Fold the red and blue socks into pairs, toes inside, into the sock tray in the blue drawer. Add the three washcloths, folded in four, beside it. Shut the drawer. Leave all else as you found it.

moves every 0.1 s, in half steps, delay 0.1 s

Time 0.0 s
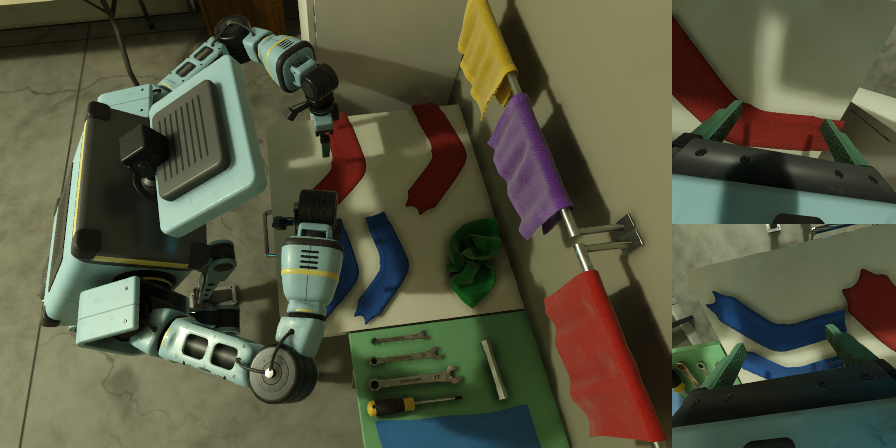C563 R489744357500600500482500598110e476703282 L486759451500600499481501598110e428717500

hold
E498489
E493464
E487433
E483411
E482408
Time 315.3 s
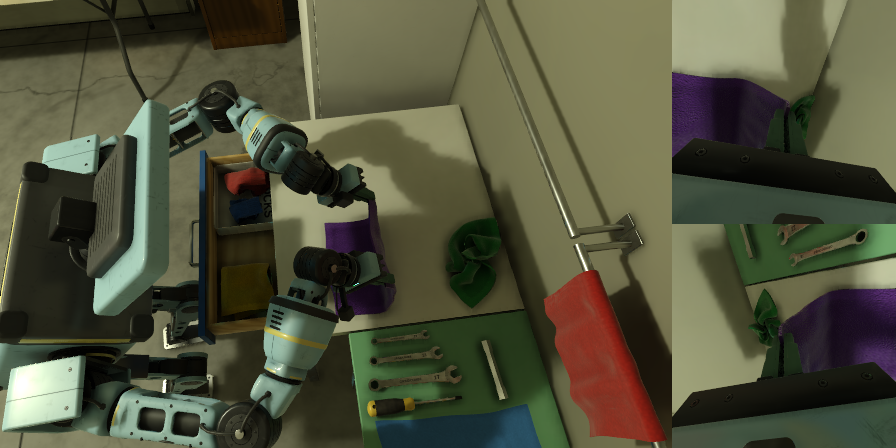C563 R528737337569571513430571487003e461716261 L519736390569571514569429513003e428711437

R502502500 L502502500
hold
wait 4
R504502501 L506502501498502500500
R510506500 L512506502
R512510500 L514512503500502502500
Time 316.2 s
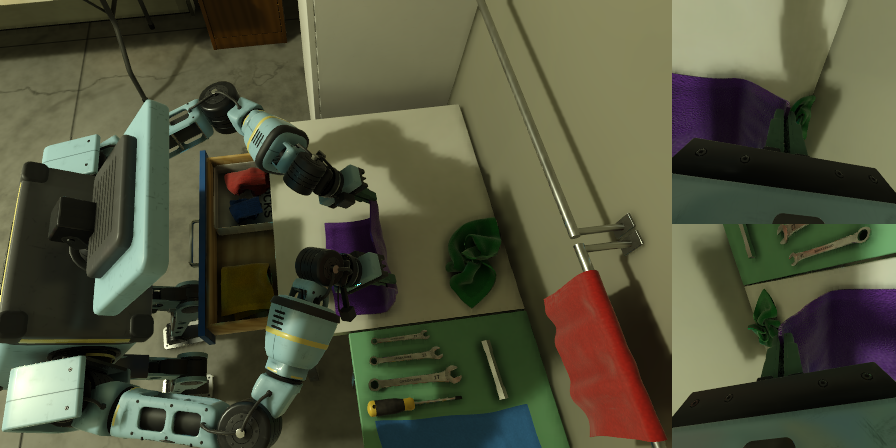C563 R529737337570571513430571487003e461717261 L520737390570570513569429513003e428712437

R510512500500502500500 L514514499
R504512499 L508514499500504500500
R496512497500502500500 L498514498e497498506
R485512495 L486512499e494498511
R474512495500502502500 L474508495500502500500
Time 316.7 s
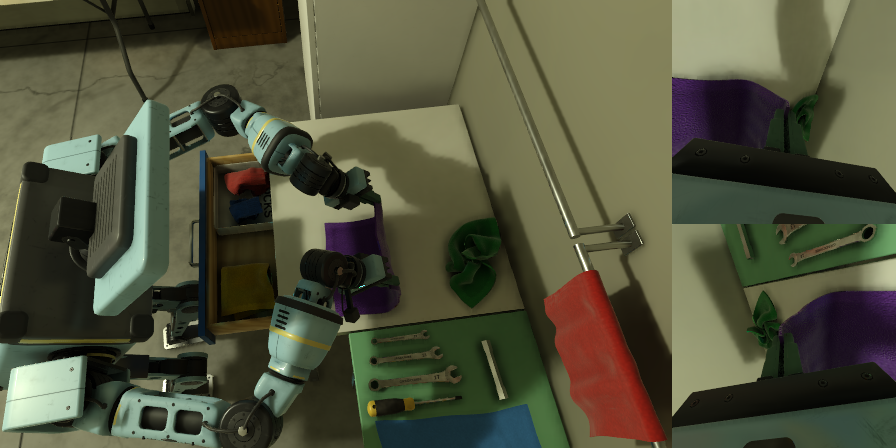C563 R531740337570571512430571488003e462719262 L522741390570571511570429511003e429714437

R467510494 L470508495
R464510496500502500500 L469512494
R469514492 L470514495500502500500
R470516495500502500500 L472516495
R470520495 L474520495
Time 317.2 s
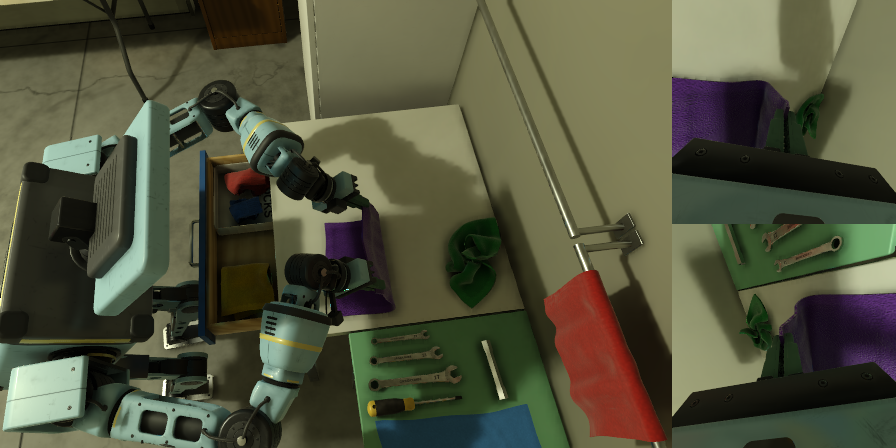C563 R523743335570571511430571489003e461721258 L515743388570570510570429510003e426715441

R472522495 L474524495
R475524493 L474524495
R474526495 L474526495
R474526495 L476526496
R476526496 L478526496498502502500
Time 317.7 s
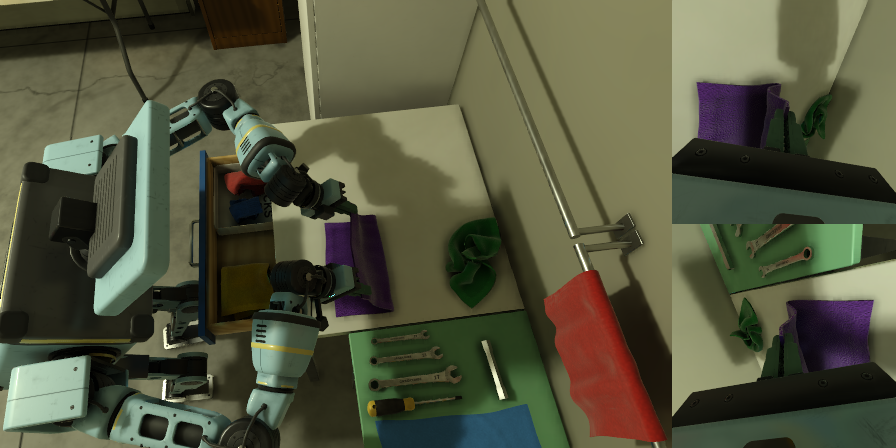C563 R515749334570571510430571490003e461724254 L508749387570570510570429510003e425718444

R480526496 L480526496
R482526497e497506491 L482526497500500500500
R482528497 L484526497
R484526497 L484526497
R484528497 L484528497e497504504
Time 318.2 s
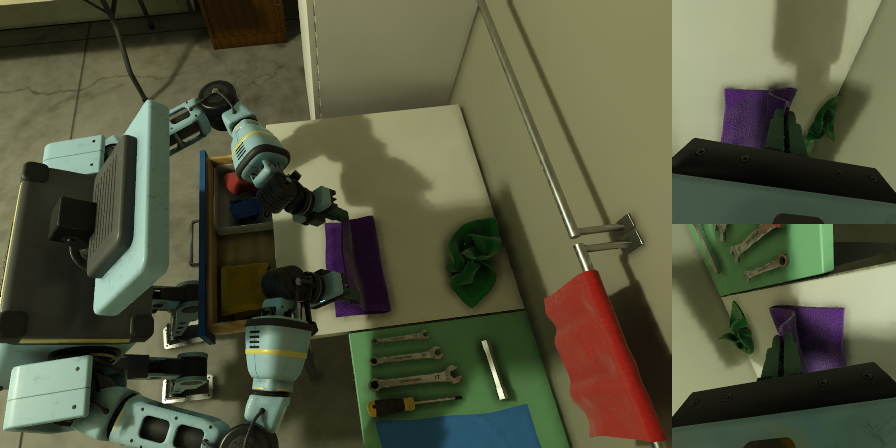C563 R510756333570571510430571489003e460727252 L503756386570571509570429510003e423721446

R486526497 L484528497e497506504
R486528497 L486526497
R488528498 L488528498
R492522499 L492522499
R494514499 L494516499
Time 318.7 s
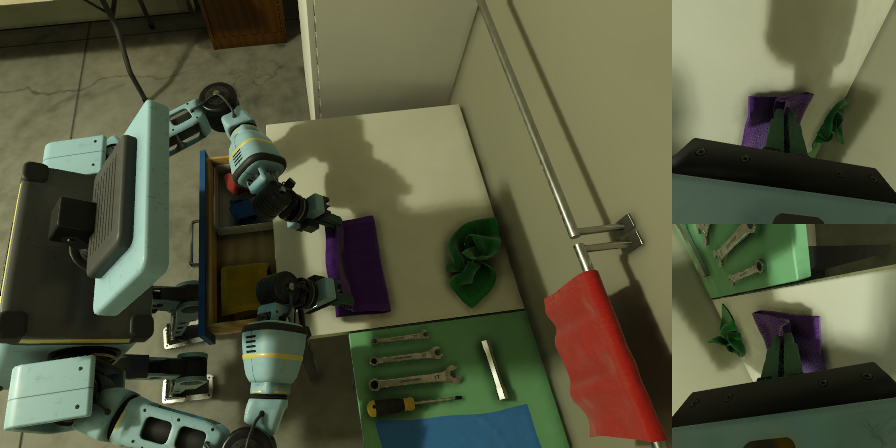C563 R506764332570571510430571489003e459731250 L499764385570571510570429510003e422724447

R498508500
hold
hold
hold
R492502499 L492502499
R484504497 L484504497
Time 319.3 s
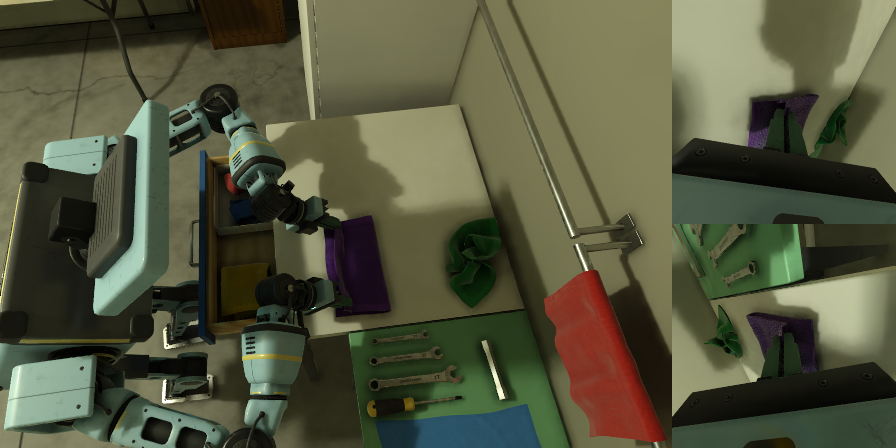C563 R506766332570571510430571489003e459732250 L498766385570571510570429510003e422726448

R480504496 L482504497
R482502497500502500513 L484502497500500500512
R490500498
R498498500 L498498500
R502496500 L502496500
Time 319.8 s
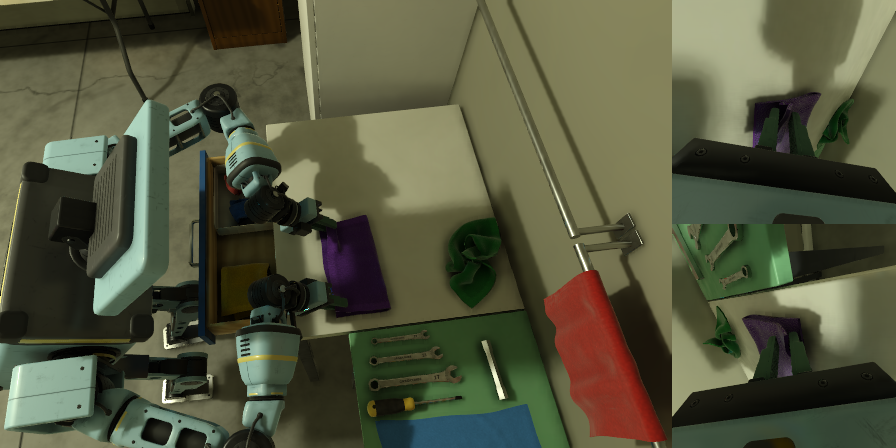C563 R502767332570571510430571490016e459733249 L494767385570571510570429510015e422726449

R504494501 L502494500
hold
R500498500
R492498499 L494498499
R486494497 L486494497
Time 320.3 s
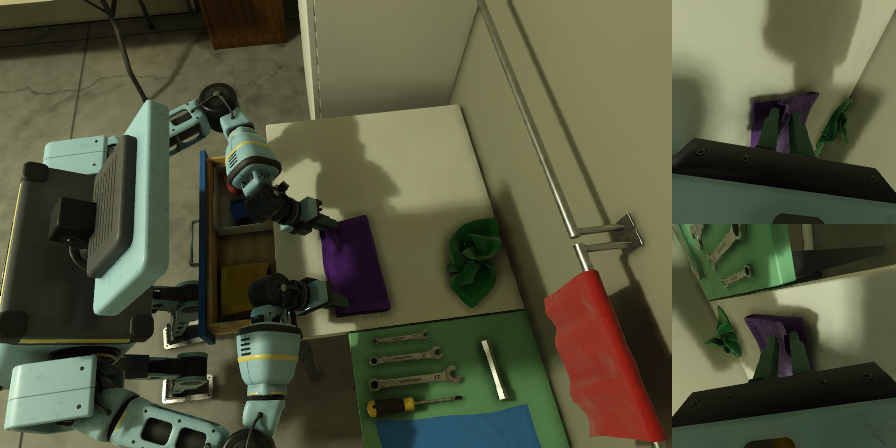C563 R502766332570571510430571490016e459732249 L494766385570571510570429510015e422726448

R482490497 L480490496
R478486496 L478486496
R474480495 L476480496
R475474493 L474474495
R474466495e501476496 L474468495e498476502
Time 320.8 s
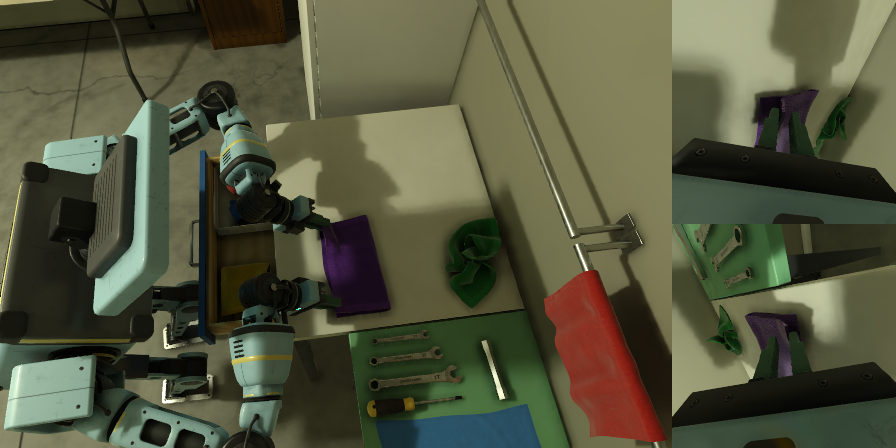C563 R498763331570571510430571490016e459731249 L490763384570571510570429510015e421724450

R478464496 L478464496
R488476498 L486476497
R496492499
L500500500
hold
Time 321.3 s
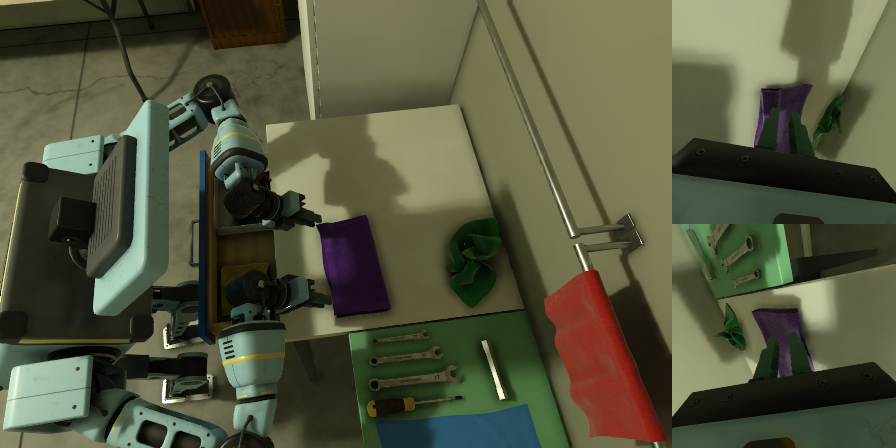C563 R492756330570571510430571490016e459727248 L485756383570571510570429510015e420720450

R500500500500500502534 L500500502
R504498503501506504500 L499498508
R509494508503512507500 L497496516500500498500
R512492510502518511500 L493494525
R516490513503524515500 L490492533501498496500
